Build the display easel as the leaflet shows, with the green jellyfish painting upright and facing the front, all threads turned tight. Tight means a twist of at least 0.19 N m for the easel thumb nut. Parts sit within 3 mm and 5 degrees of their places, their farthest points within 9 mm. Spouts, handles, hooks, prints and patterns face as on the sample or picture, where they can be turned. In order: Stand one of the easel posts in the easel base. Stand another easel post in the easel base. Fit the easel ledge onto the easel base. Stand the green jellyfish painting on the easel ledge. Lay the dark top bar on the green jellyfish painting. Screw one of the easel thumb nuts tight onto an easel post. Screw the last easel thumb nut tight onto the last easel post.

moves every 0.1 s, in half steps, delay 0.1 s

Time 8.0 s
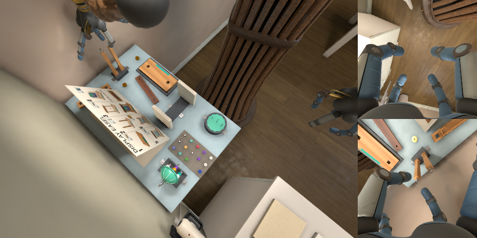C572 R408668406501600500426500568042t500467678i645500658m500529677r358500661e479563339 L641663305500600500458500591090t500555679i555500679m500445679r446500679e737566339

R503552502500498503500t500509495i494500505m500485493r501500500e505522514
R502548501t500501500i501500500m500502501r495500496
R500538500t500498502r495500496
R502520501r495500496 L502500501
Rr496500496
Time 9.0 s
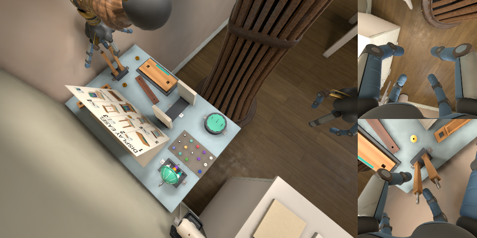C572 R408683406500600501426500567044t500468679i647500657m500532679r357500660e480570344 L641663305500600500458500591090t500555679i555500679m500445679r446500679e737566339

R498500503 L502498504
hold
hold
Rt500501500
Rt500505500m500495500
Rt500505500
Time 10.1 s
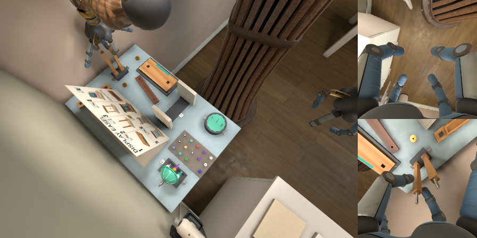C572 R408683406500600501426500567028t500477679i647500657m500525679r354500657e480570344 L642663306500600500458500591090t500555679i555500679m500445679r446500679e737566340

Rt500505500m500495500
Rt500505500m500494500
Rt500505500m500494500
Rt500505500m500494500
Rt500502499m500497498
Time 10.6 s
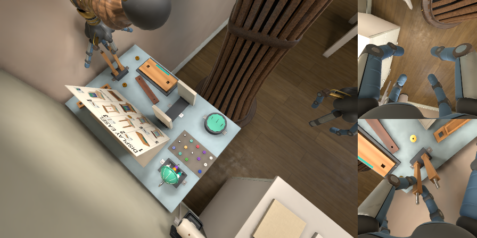C572 R408683406500600500426500567014t500484679i647500657m500517680r354500657e480570344 L642663306500600500458500591090t500555679i555500679m500445679r446500679e737566340

Rt500513491i496500504m500480487r504500504
Rt500524483i493500506m500465474r507500506
Rt500530478i493500506m500458465r507500506
Ri492500506r508500506
R502486501i492500506m500459466r508500506
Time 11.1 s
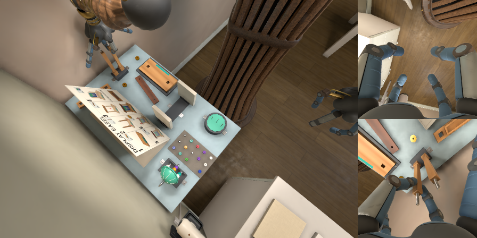C572 R408683406500600500426500567009t500486678i641500662m500515678r359500662e480570344 L642663306500600500458500591090t500555679i555500679m500445679r446500679e737566340

R502466501i492500506r508500506
R508454499i492500505r508500505
R521450495i492500505r508500505e511474471
R547454487i492500505r508500505e529474460
R576462476i492500505r508500505e555480448
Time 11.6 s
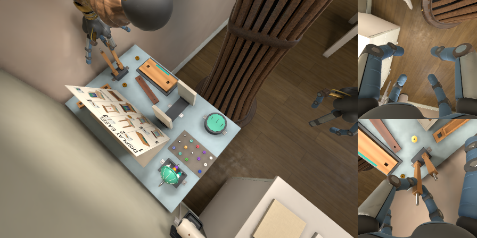C572 R410674405499600500426499567009t500487678i629500670m500515678r371500671e481566340 L641663306500600500458500591090t500555679i555500679m500445679r446500679e737566340

R598474470e576486444
R609482466e584484445
R615490465e588482450
R614494466500500497500e589478453
R612496465e588476458
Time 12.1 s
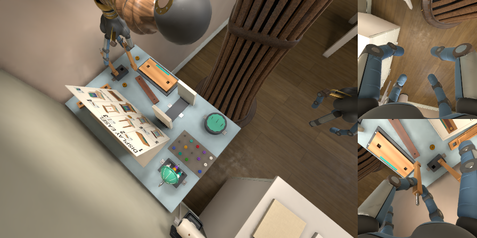C572 R439668396499600500426499567009t500487678i621500675m500515678r379500675e507560323 L642663306500600500458500591090t500555679i555500679m500445679r446500679e737566340

R611496467e590472461 L499498502
R609500466e592468465 L499498502
R609504466e592468473
R598512470e581474480
R579522476e565482488
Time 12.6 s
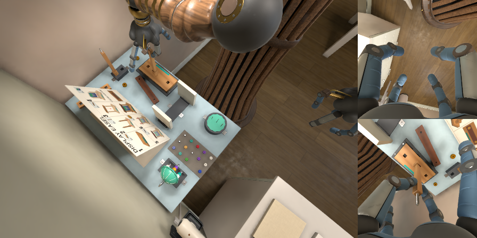C572 R466667387499600500426499567009t500487678i621500675m500515678r379500675e528554315 L642663305500600500458500591090t500555679i555500679m500445679r446500679e737566339

R552530486e542494496
R525532493e518504503
R508524499e503506502
hold
hold
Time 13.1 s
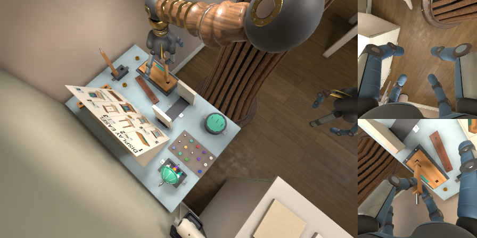C572 R479674382500600500426500567009t500487678i621500675m500515678r379500675e538553314 L642663305500600500458500591090t500555679i555500679m500445679r446500679e737566339

hold
R500500503
R500506500
R497512498
R497514498503500500500
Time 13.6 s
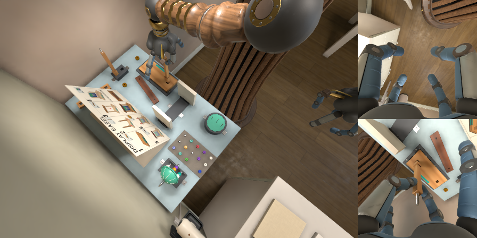C572 R479675382500600500426500567009t500487678i621500675m500515678r379500675e538553314 L642663305500600500458500591090t500555679i555500679m500445679r446500679e737566340

R497514500
R499512502500500500500
R500512503
hold
hold
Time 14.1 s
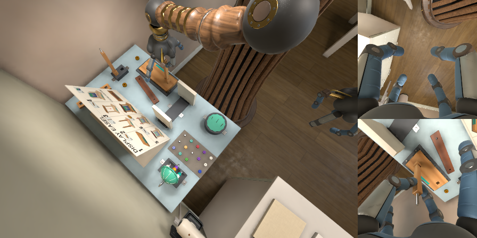C572 R479679382500600502426499567009t500487678i621500675m500515678r379500675e538554315 L642663305500600500458500591090t500555679i555500679m500445679r446500679e737566339

hold
hold
R499512502
R499520502
R499526502
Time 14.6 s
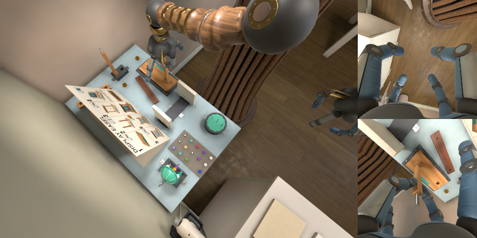C572 R479680382500600502426499567008t500487678i621500675m500515678r379500675e538555315 L642663305500600500458500591090t500555679i555500679m500445679r446500679e737566339

R499530502
R499534502
R499534502
R499528502
R499518502
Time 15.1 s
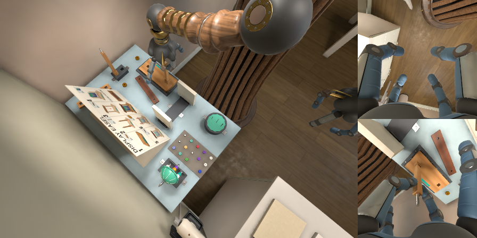C572 R479684382500600502426499567008t500487677i621500675m500515678r379500675e538557317 L642663305500600500458500591090t500555679i555500679m500445679r446500679e737566339

R500502500
R500492500
R498490503
hold
R499494504
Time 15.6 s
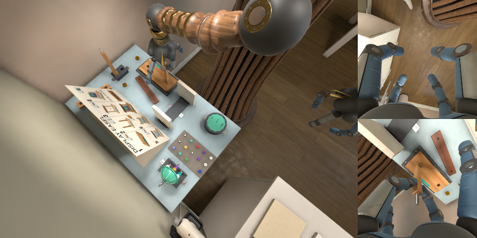C572 R479683382500600501426499567009t500487678i621500675m500515678r379500675e538557316 L642663305500600500458500591090t500555679i555500679m500445679r446500679e737566339

R500496503
R500498503
hold
hold
hold
Rt500515491m500477486
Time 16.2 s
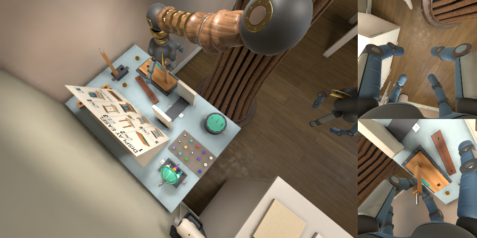C572 R479683382500600501426499567009t500487678i621500675m500515678r379500675e538557316 L642663305500600500458500591090t500555679i555500679m500445679r446500679e737566340

R499496502t500500501m500499500
Rt500499500m500501500
Rt500499499m500501499
Rt500499499m500501499
Rt500498499m500502499
Rt500490500i510500494m500509500r490500494
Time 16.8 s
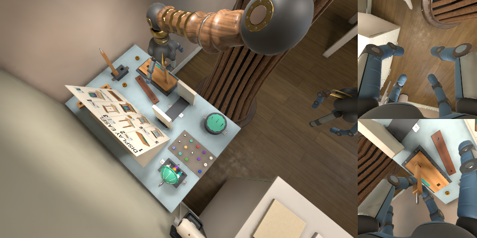C572 R479683381500600501426499567014t500484678i621500675m500518679r379500675e538557316 L642663305500600500458500591090t500555679i555500679m500445679r446500679e737566339

R498496503t500485500i515500491m500514500r485500491
R498480503t500488501i519500487m500512501r485500490
R500460503i515500489r488500491
R500446503i510500492
R499438502t500499500i505500496
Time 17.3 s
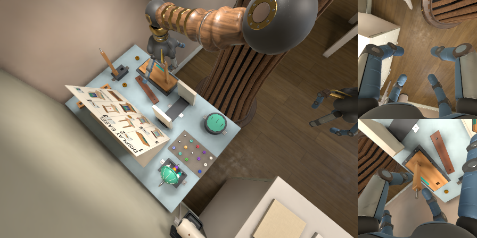C572 R479678382500600501426499567042t500469679i639500664m500531679r365500667e539554315 L642663305500600500458500591090t500555679i555500679m500445679r446500679e737566339

R495436504i503500497r493500495e496458482
R485438507i502500498r495500496
R455448511i502500498r495500496
R420462518r494500495
R396478524i501500499
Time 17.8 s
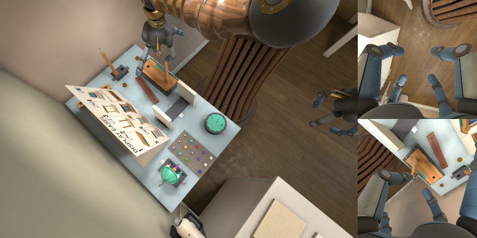C572 R475661382500600501426499567043t500468679i645500658m500531679r359500662e536546311 L642663305500600500458500591090t500555679i555500679m500445679r446500679e737566339

R385490525e404516517
R382496526497500500500e402518523
R384498527e406518528
R385498525e409514533
R385500525e411512537
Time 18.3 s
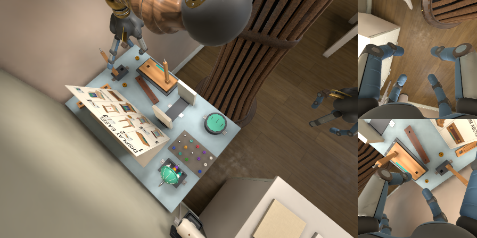C572 R445658388501600501426500567043t500468679i646500658m500531679r355500659e509551317 L642663305500600500458500591090t500555679i555500679m500445679r446500679e737566340

R385502525e413512541
R384504524e415510545
R386510524e419508547
R395518522
R418532517
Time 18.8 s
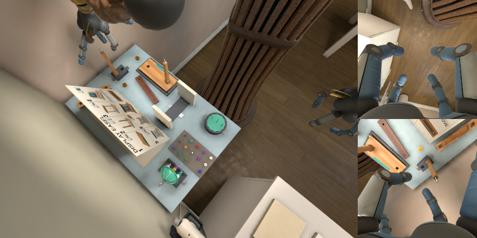C572 R413659395501600501426501567043t500468679i646500658m500531679r355500659e484553329 L642663305500600500458500591090t500555679i555500679m500445679r446500679e737566340

R447544511
R476552505
R494556501e496524519
R503556500e500522517
R504554498
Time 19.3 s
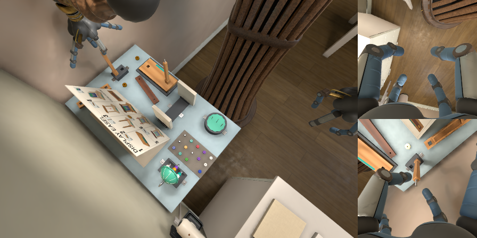C572 R399672398501600501426500567043t500468679i646500658m500531679r355500659e475560340 L641662306500600500458500591090t500555679i555500679m500445679r446500679e737566340

R503548500
R503542502
R500522503499500502500
R502506501
hold
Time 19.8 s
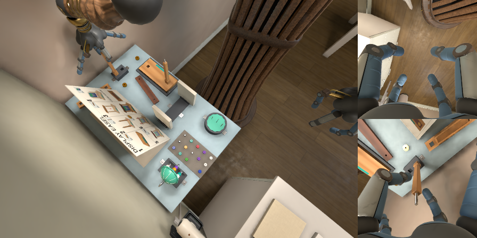C572 R400684397500600500426500567043t500468679i646500658m500531679r355500659e475566344 L641663306500600500458500591090t500555679i555500679m500445679r446500679e737566340

hold
hold
hold
Rt500504500m500495500
hold
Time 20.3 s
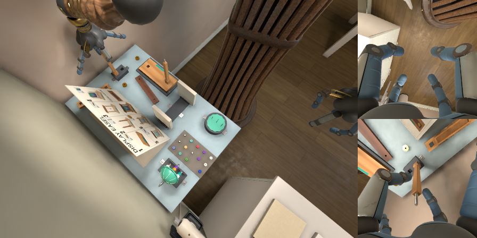C572 R400683397500600500426500567043t500469679i646500658m500531679r355500659e475566344 L642663305500600500458500591090t500555679i555500679m500445679r446500679e737566340

Rt500504500m500495500
Rt500504500m500495500
Rt500504500m500495500
Rt500504500m500495500
Rt500504500m500494500
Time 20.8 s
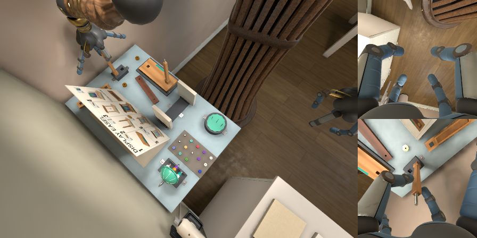C572 R400683397500600500426500567029t500475679i646500658m500524679r355500659e475566344 L642663306500600500458500591090t500555679i555500679m500445679r446500679e737566340

Rt500504500m500494500
Rt500504500m500494499
Rt500505500m500494499
Rt500505500m500494500
Rt500505500
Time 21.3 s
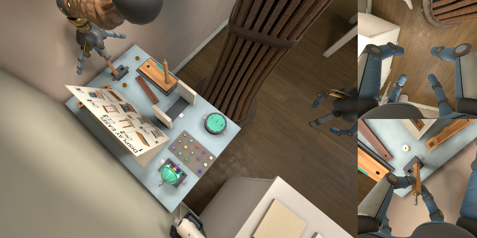C572 R400683397500600500426500567014t500482679i646500658m500516679r355500659e475566344 L642663306500600500458500591090t500555679i555500679m500445679r446500679e737566340

Rt500505497i499500501m500492495
Rt500516489i494500505m500476482r502500502
Rt500526481i492500506m500462469r506500505
Rt500529479i492500506m500460466r510500508
R500488503t500528480i492500506m500460467r509500507
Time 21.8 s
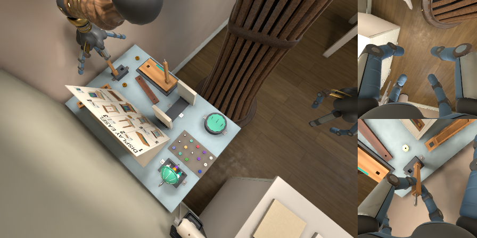C572 R400684397500600500426500567009t500485678i640500663m500513678r359500662e475566344 L642663305500600500458500591090t500555679i555500679m500445679r446500679e737566340

R500470503i492500506r508500506
R508454503i492500505r508500505e501476478
R522448506i492500505r508500505e508474471
R545452513i492500505r507500505e524482468
R575462523i492500505r508500504e539490464
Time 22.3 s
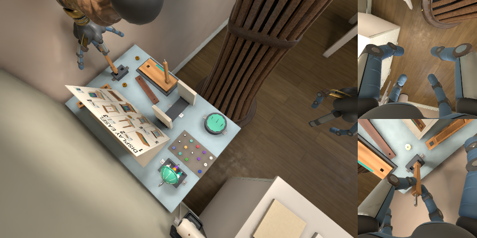C572 R403674398500600500426500567009t500485677i628500670m500513677r372500671e476561340 L641663306500600500458500591090t500555679i555500679m500445679r446500679e737566340

R598474529i491500505r505500503e549496464
R611482531i492500504r501500500e554502467
R614490534r502500501e554508473
R614498534e552512479
R601508531e547514487
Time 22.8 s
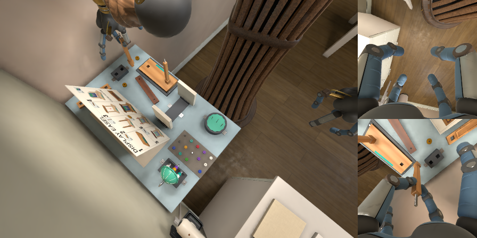C572 R431668405499600500426499567009t500485677i617500676m500513677r378500674e490561331 L642663305500600500458500591090t500555679i555500679m500445679r446500679e737566339

R584518527e539516494
R559526518i498500501r502500501
R532532511
R512526507
hold
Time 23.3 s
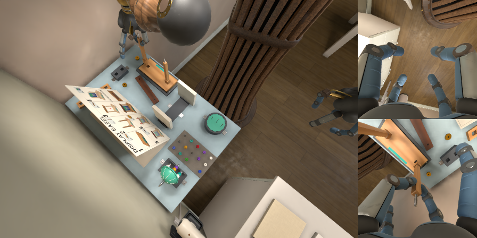C572 R448674410499600500426500567009t500485677i616500677m500513677r380500676e499566329 L642663305500600500458500591090t500555679i555500679m500445679r446500679e737566339

hold
hold
hold
R500506503
R499514502500500497500
R499518502
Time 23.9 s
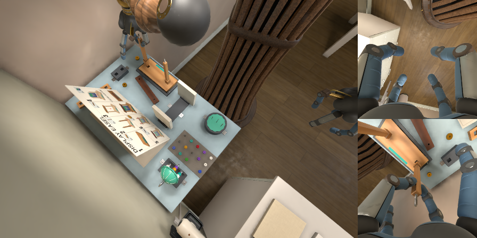C572 R448676410500600500426500567009t500485677i615500677m500513677r381500676e500567330 L642663305500600500458500591090t500555679i555500679m500445679r446500679e737566339

R499516502501502498500
R500516503
R500514503
R502512501
hold
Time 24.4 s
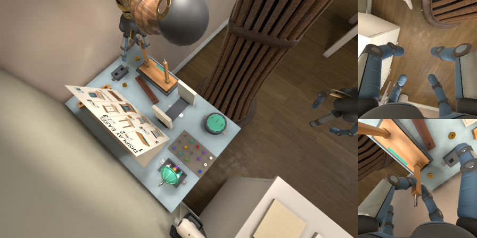C572 R448679410501600501427501568008t500485677i615500677m500513677r381500676e499568331 L642663305500600500458500591090t500555679i555500679m500445679r446500679e737566339

hold
hold
R499516502
R499524502
R499528502
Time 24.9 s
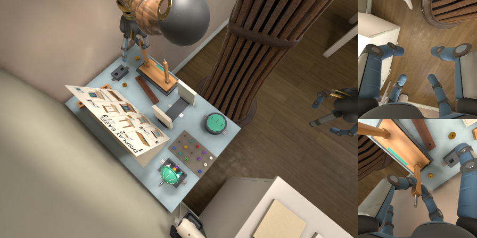C572 R448680410501600501427500568008t500485677i615500677m500513677r381500676e499568331 L642663305500600500458500591090t500555679i555500679m500445679r446500679e737566339

R500532500
R500538500
R499538502
R499532502
R502522501
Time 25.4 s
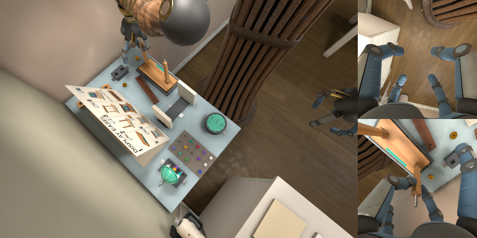C572 R447684410501600501427500568008t500485677i615500677m500513677r381500676e499570333 L642663305500600500458500591090t500555679i555500679m500445679r446500679e737566339

R502506501e500496497
R500494503e498492493
R500492503e499494494
R500494503
R500496503
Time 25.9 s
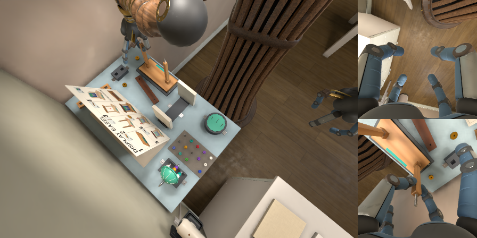C572 R448684410502600501427501568009t500485677i615500677m500513677r381500676e499570332 L641663305500600500458500591090t500555679i555500679m500445679r446500679e737566339

R500498503
hold
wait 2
Rt500518489m500470479r502500501
Rt500498500i498500500m500493495r504500501
Rt500453510i496500501m500544510r506500502
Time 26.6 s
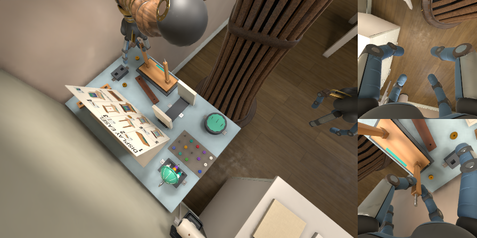C572 R447684410501600501427501568009t500484678i615500677m500513678r381500676e499570332 L642663305500600500458500591090t500555679i555500679m500445679r446500679e737566339

Rt500420506i496500501m500579507r507500502
Rt500426501i497500501m500587501r505500501
Rt500456495m500562493
Rt500481494m500531492
Rt500490496
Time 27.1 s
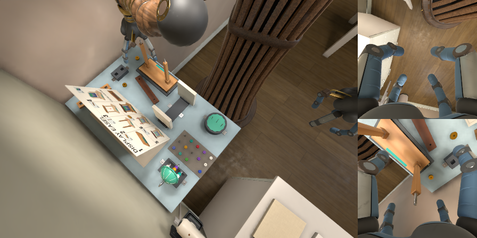C572 R448684410501600501427501568182t500401683i611500679m500602682r390500679e499570332 L642663305500600500458500591090t500555679i555500679m500445679r446500679e737566339

Rt500492497
Rm500502499
Rt500497499
R500490503t500510500i494500501m500495500r507500501
R500468503t500512500i488500500m500489500r512500500
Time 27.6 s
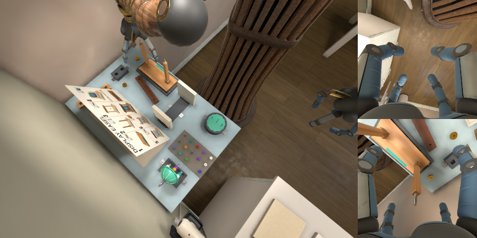C572 R448683410501600501427501568195t500391679i610500679m500610679r390500678e499570332 L642663305500600500458500591090t500555679i555500679m500445679r446500679e737566339

R499450502t500511500i488500500m500488500r512500500
R499440502t500507499i490500499m500489499r511500499
R499436502500498500500i489500500m500489500r511500500
R496436499500496500500t500504500i488500500m500489500r512500500e496470482
R478438489498484499500t500505500i488500500m500488500r513500500e496474485
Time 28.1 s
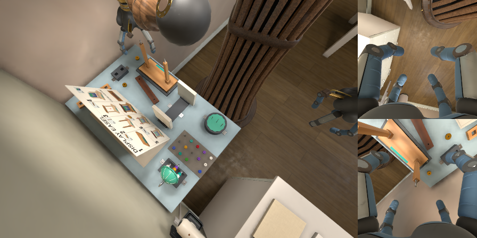C572 R447668410501600501426500567165t500406679i592500679m500591679r409500679e499564328 L642663305500600500458500591090t500555679i555500679m500445679r446500679e737566339

R452444475498466499500t500507500i488500500m500489500r512500500e500486493
R425454460498448499500t500508500i488500500m500488500r512500500e503500500
R408468450497436498500t500509500i488500500m500488500r512500500e497512508
R401476445496430499500t500509500i488500500m500488500r512500500e491518516
R400478444496426499500t500509500i488500500m500488500r512500500e485520521
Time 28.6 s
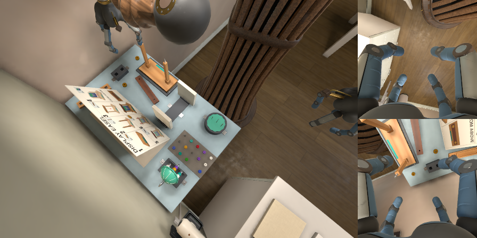C572 R430656399502600499404502529136t500418679i573500679m500573679r428500679e499562327 L642663305500600500458500591090t500555679i555500679m500445679r446500679e737566339

R400480444494420501500t500509500i488500500m500488500r512500500e478518524
R401482443493418503500t500509500i488500500m500488500r511500500e471518526
R401482443493418503500t500511500i495500500m500495500r505500500e464514529
R401484445495418504500t500512500i495500500m500495500r504500500e456508530
R400482444494420505500t500512500e448500531
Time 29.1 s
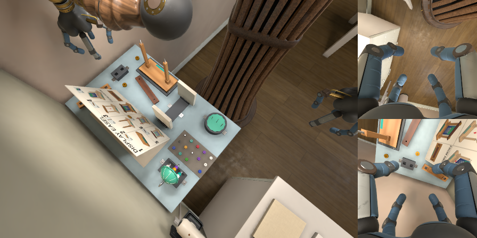C572 R402650383504600498411503454106t500433679i559500679m500559679r442500679e491567334 L642663305500600500458500591090t500555679i555500679m500445679r446500679e737566340

R399482441492422504500t500502500i493500499m500493499r506500499e442492532
R399482441492424504500t500511497i479500495m500479495r520500495e435484535
R400482444494430505500t500503500i501500500m499500500r500500501e431476537
R404480445494440505500t500510498i493500498m500493498r507500498e431470537
R413482449494452505500t500498501i511500502m500511502r490500502e431466537
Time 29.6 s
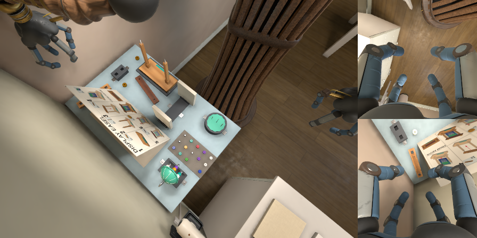C572 R375646367505600496463498407083t500445678i548500677m500548677r452500678e474564344 L641662305500600500458500591090t500555679i555500679m500445679r446500679e737566340

R429486461495466504500t500498501r493500501
R448486472496478505500
R470490483496488505500
R489494492
hold
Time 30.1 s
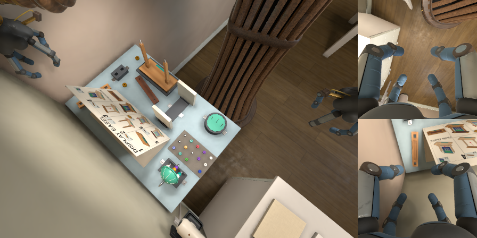C572 R360643358505600495488496401092t500444679i556500678m500556679r444500679e460557353 L641662306500600500458500591090t500555679i555500679m500445679r446500679e737566340

hold
hold
hold
R500500503 L502502501
R502506501e497506500 L502508501e496510495
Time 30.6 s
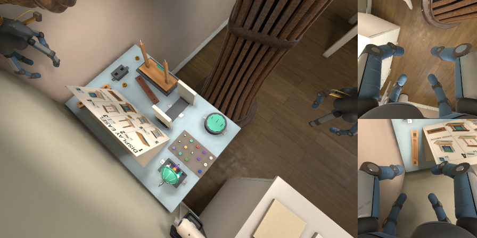C572 R360643358504600494487495401092t500444679i556500679m500556679r444500679e460557353 L641663305500600500458500591090t500555679i555500679m500445679r446500679e737566340

R503514502e498514499 L503516502e498518496
R503522502e498524499 L503524502e498528496
R502528501e499532502 L502532501e498536496
R502538501e498540503 L502540501e496542495
R503546502e498544503 L502546501e495544496
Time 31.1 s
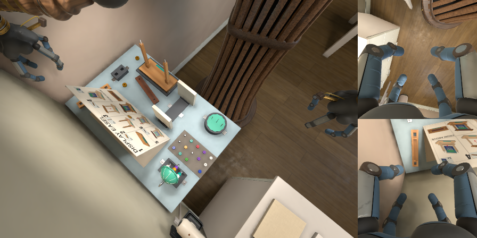C572 R360650358504600494487495401092t500444679i556500679m500556679r444500679e459562352 L641669306500600500458500591090t500555679i555500679m500445679r446500679e737571339

R503550502e499544504 L502550501e496546499
R502542501e498540503 L503544502e497544498
R502540501e499540502 L503542502e498542496
R503538502e499540502 L500540503e498544496
R503538502e499540502 L502540501e497544498
